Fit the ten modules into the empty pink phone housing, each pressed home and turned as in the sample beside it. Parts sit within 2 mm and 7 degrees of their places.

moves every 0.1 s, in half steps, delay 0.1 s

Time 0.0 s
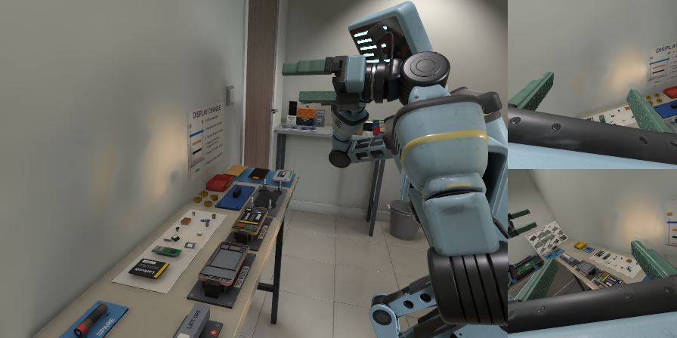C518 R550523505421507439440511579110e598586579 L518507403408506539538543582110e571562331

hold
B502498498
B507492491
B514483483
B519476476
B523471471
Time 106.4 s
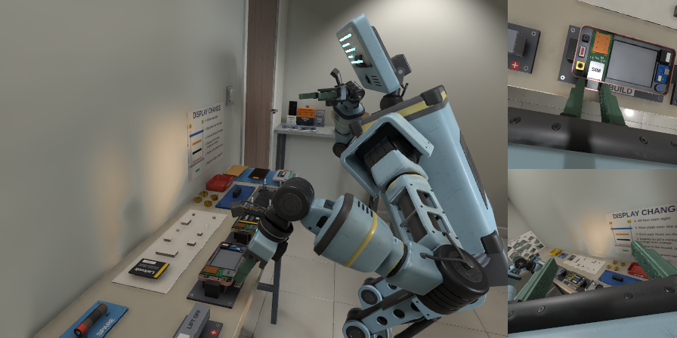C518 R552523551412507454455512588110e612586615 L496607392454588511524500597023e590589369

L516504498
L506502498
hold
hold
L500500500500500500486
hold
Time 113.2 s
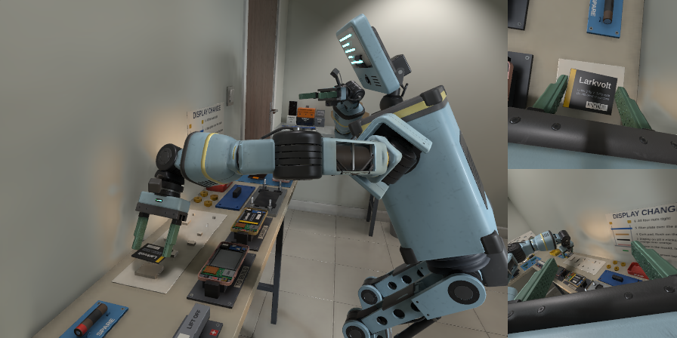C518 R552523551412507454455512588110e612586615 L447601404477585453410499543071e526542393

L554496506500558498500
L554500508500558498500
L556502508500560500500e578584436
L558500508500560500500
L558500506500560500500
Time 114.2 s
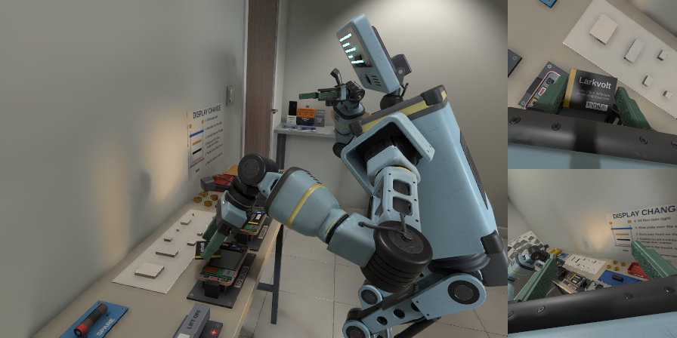C518 R552523551412507454455511588110e612586615 L476600408446584496493500600071e564578369

L546500508500548500500
L534504504500534500500
L516510502500518500500
L504514500
L500514500
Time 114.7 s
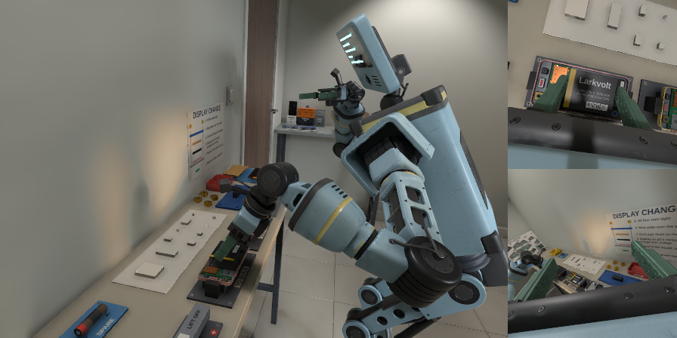C518 R552523551412507454455511588110e612586615 L485602409448584513525500597071e577585368

L500508500
hold
hold
L500502500
L502506500
L502510500
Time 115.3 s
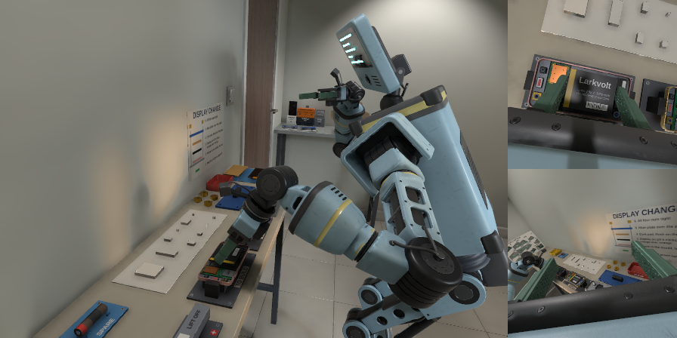C518 R552523551412507454455511588110e612586615 L485604409448584513525500597071e578585368

L500512500
L500510500
L500506500
hold
L500500500500500498510
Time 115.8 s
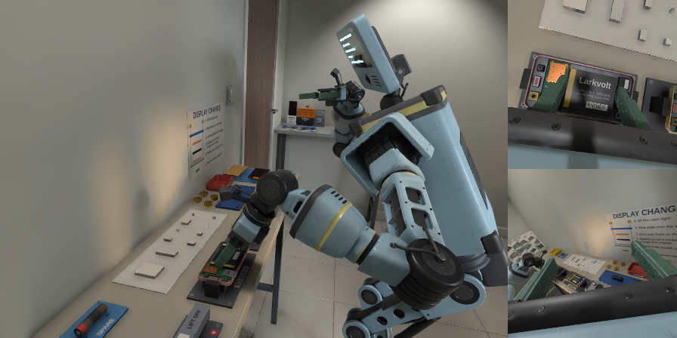C518 R552523551412507454455511588110e612586615 L485606409448584513525500597071e578586368

L500500498500500498503
hold
hold
hold
hold
hold
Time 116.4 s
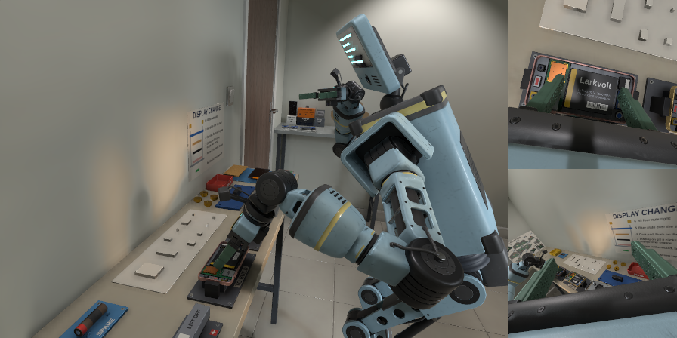C518 R552523551412507454455511588110e612586615 L485606409449585513525500597076e578586368

hold
hold
L500496502
L500492502
L498492502500500502500
hold
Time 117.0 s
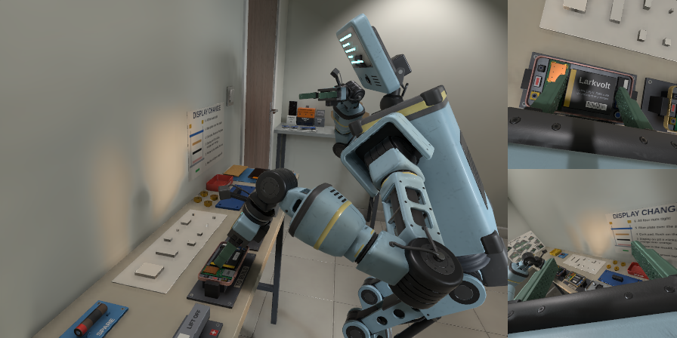C518 R552523551412507454455511588110e612586615 L485605409449585513525500597074e578585368

hold
L500500500500500502462
hold
hold
hold
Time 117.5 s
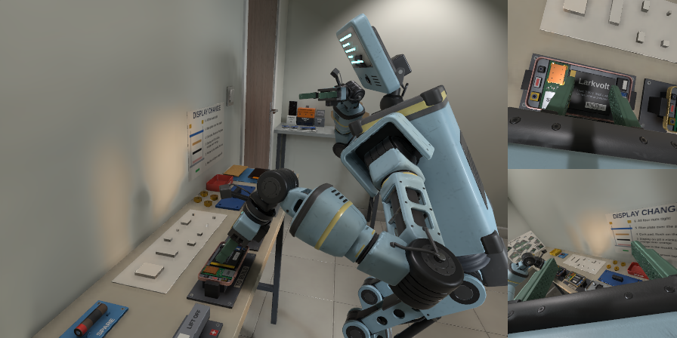C518 R552523551412507454455511588110e612586615 L485604409447584513525500597037e578586368

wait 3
L500502500
L500504500
L500508500
L500510500
L500508500
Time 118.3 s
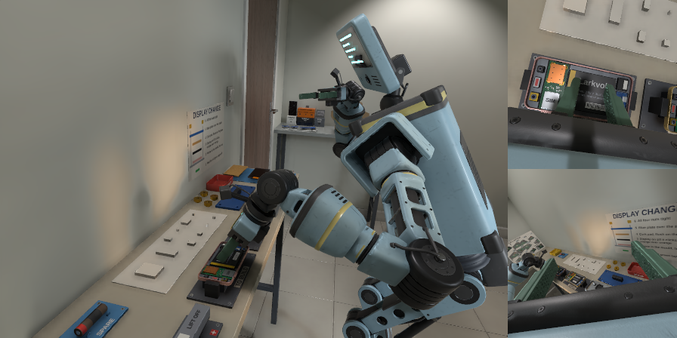C518 R552523551412507454455511588110e612586615 L485605409447584513525500597036e578586368

L500510500
hold
hold
L500498500
L504484498
L516452494
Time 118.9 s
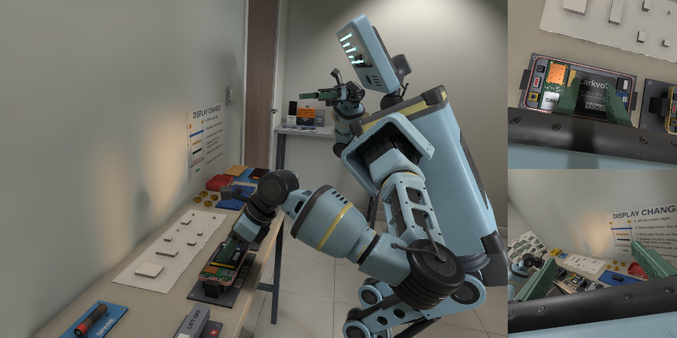C518 R552523551412507454455512588110e612586615 L485605409447584513525500597036e578586368

L532426492500500500524
L544414490
L548414488
L550422488
L546436490
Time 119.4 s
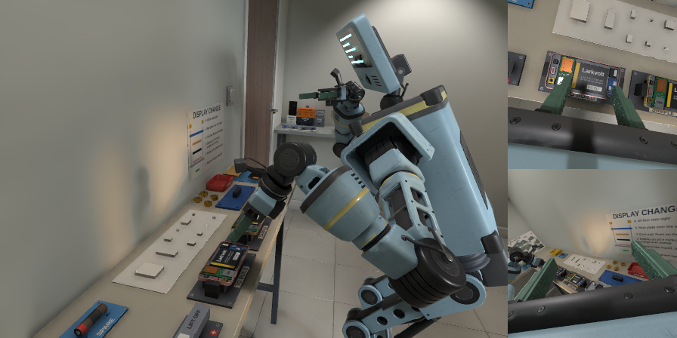C518 R552523551412507454455511588110e612586615 L494587407447584513525500597060e578585368

L534462492e508488494
L520486494e514486494
L510498496
hold
hold
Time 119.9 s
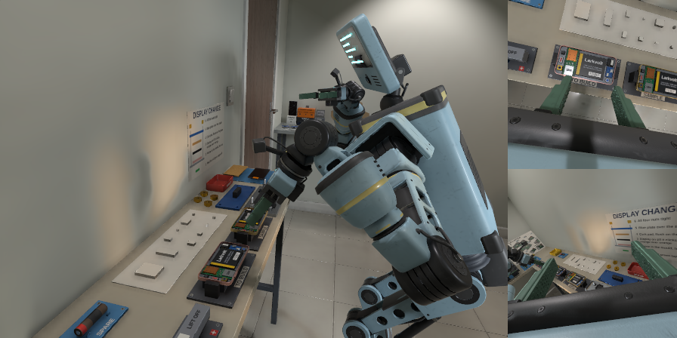C518 R552523551412507454455511588110e612586615 L502578405447584513525500597060e580583367

hold
hold
hold
hold
hold
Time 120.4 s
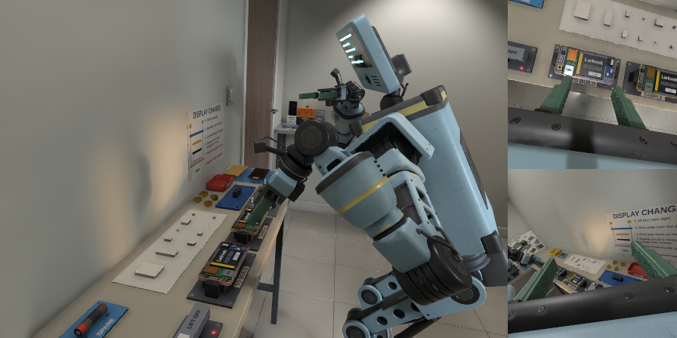C518 R552523551412507454455511588110e612586615 L502578405447584513525500597060e580583367

hold
hold
hold
hold
hold
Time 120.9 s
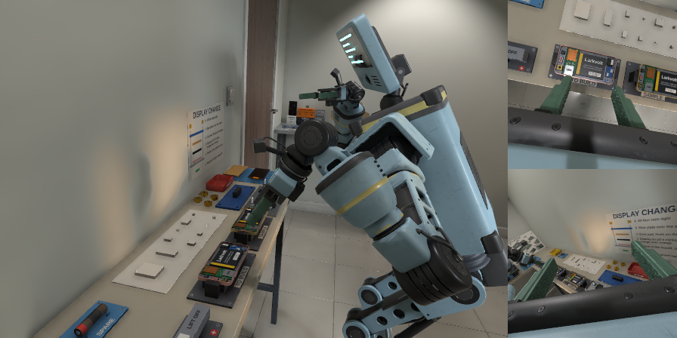C518 R552523551412507454455511588110e612586615 L502578405447584513525500597060e580583367

done
